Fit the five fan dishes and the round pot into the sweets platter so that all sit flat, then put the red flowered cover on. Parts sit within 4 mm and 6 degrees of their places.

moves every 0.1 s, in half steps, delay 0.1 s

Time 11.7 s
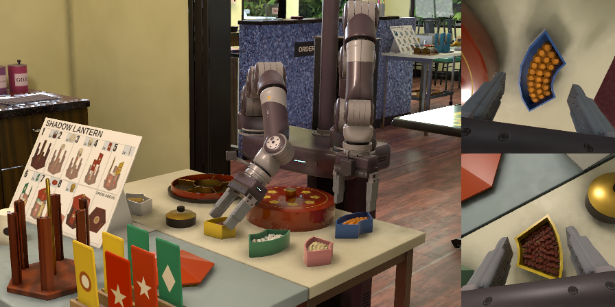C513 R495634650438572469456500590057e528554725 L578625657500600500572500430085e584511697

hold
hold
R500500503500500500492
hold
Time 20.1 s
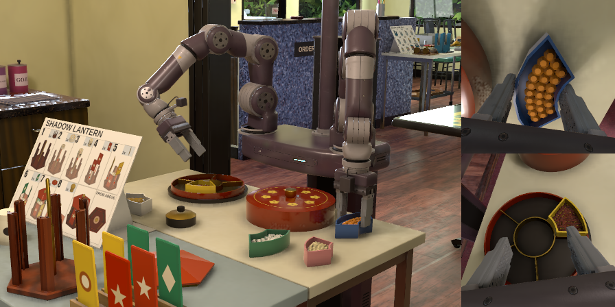C513 R475614745561571466453499412075e489530786 L578636657500600500572500430059e583517690

R462484594501534498500e502478552 Le502500501
R468486584503530500500
R476490560503522500500 L500500500500500500490
R485494539502514501500
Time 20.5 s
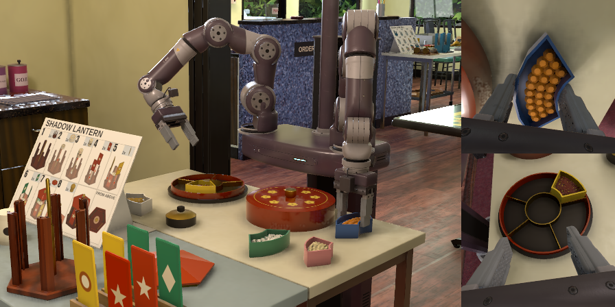C513 R467610764551571452432499427075e490526797 L578636658500600500572500430059e583517690

R492498519
hold
hold
hold
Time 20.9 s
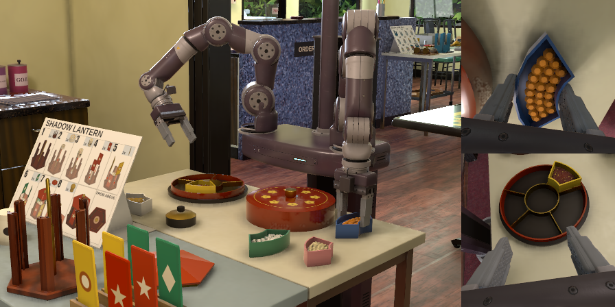C513 R465610769548571449427499431075e490525799 L578636658500600500571500430058e583517690

R502498501
L502498501
L502486501
L502468501500502500500
L498440503500504500500
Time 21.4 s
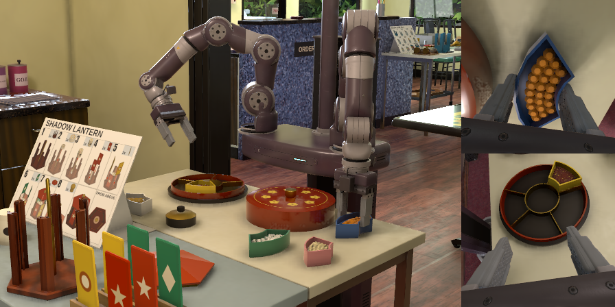C513 R465610769548572449427500431075e490525799 L578634657500600500571500430058e583516692

L491418508500508500500
L482408519500520500500
L472414529502530501500
L461436540502542501500
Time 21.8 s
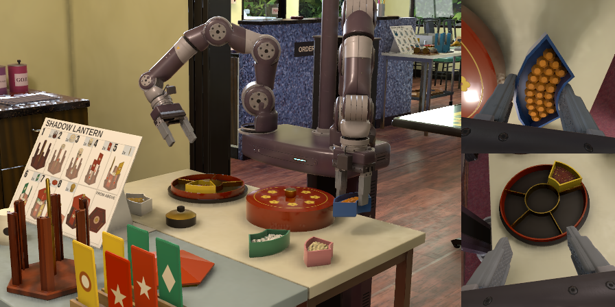C513 R465610769548572449428500431075e490525799 L576620659500600499566499425058e584509702

L453458544502550501500
L449478549502554501500
L449490549502554501500
L449498552502554501500
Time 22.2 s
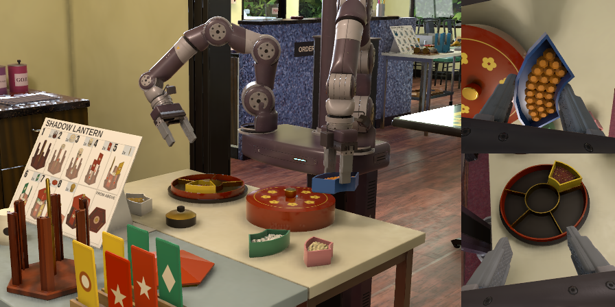C513 R465610769548572449427500431075e490525799 L567610668500600500538500407058e583504715

L449502552502556501500
L449502552502556501500
L449502552502554501500
L449500552502554501500
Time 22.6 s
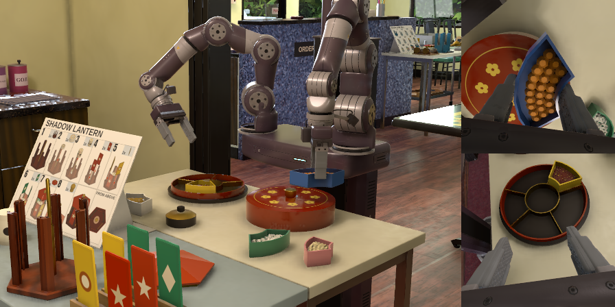C513 R465610769548572449427500431075e490525799 L557610678500600500499500400058e581504720

L449500552502556501500
L449502552502556501500
L449502552500556503500
L449502552500556503500
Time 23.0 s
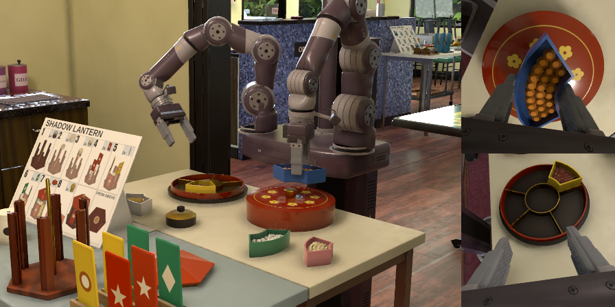C513 R465610769548572449427500431075e490525799 L545611690501600500456500410058e579503723

L449502552503554502500
L449502552503554502500
L448502551502556501500
L448500551502556501500
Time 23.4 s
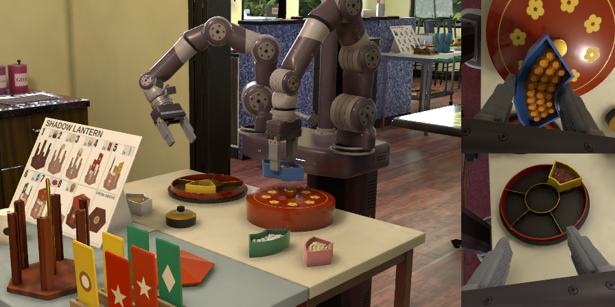C513 R465610769548572449427500431075e490525799 L536611699500600500428500430058e576504724

L449500552502556501500
L449502552502556501500
L449502552502556501500
L449502552502554501500
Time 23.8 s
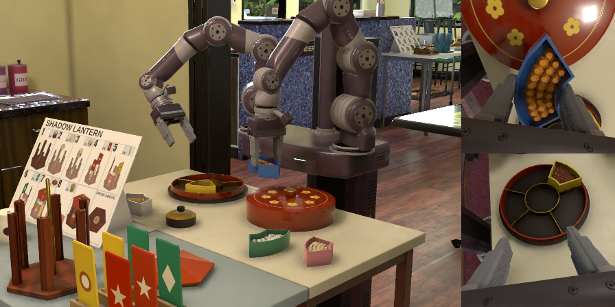C513 R465610769548572449427500431075e490525799 L525612710501600500407501464058e570505726

L449500552502554501500
L449500552502556501500
L451500550502556501500
L451504550502554501500
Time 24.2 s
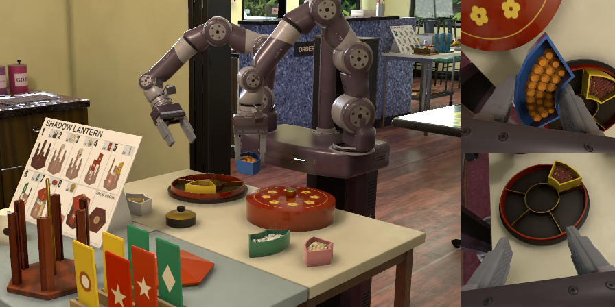C513 R465610769548572449427500431075e490525799 L513612722501600500400501508058e561507729

L451510550503554502500
L457524545502548501500
L466538537502540501500
L480540522502526501500
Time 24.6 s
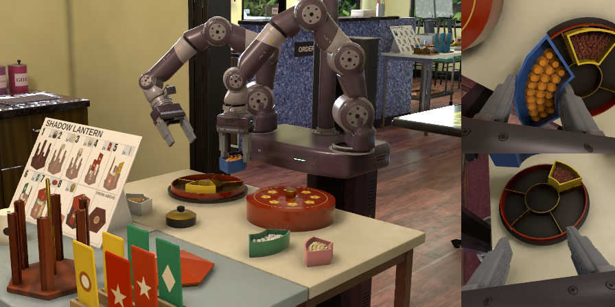C513 R465610769548572449427499431075e490525799 L503615731501600500410501543058e551512732

L491532511502512501500
L500518503
L502506501
L503500500
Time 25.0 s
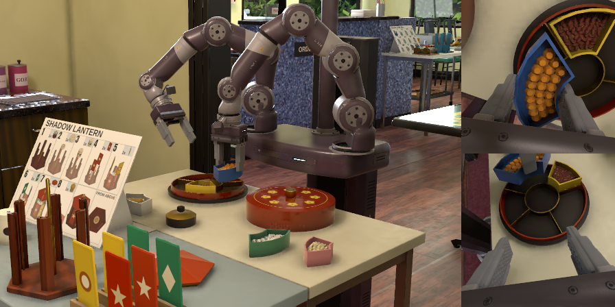C513 R465610769548572449427500431075e491525799 L501621733501600501414501550058e548514732

hold
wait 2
L504498498
L505500497
hold
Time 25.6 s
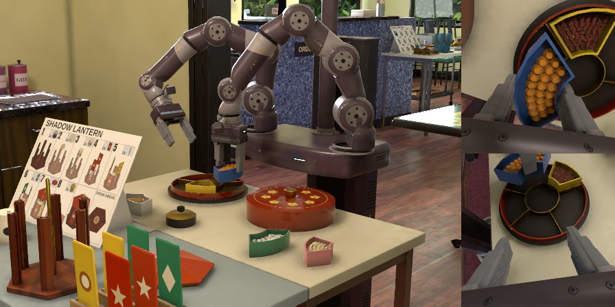C513 R465610769548571449427500431075e490525799 L501621733501600501414500550058e548514732

L503498500
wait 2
L501500498
L498502496
L497504495498500499500
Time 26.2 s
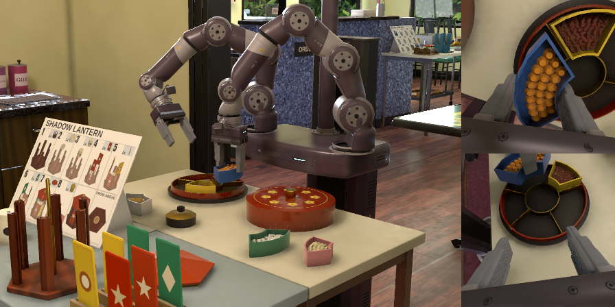C513 R465610769548572449427500431075e490525799 L501622733501600501414501550058e547514732

L498506499
L500508500
L503510500
L503508500
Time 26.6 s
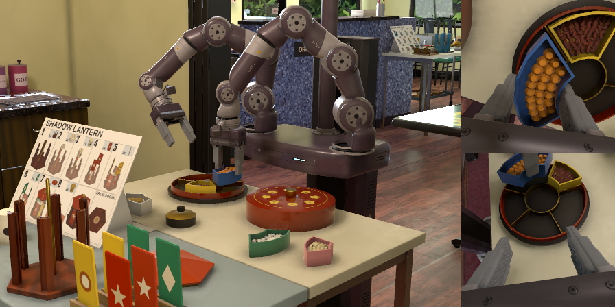C513 R465610769548572449427500431075e490525799 L500624733502600500414502550058e546515732

L503508500
L503508500
L503510500
L503510500
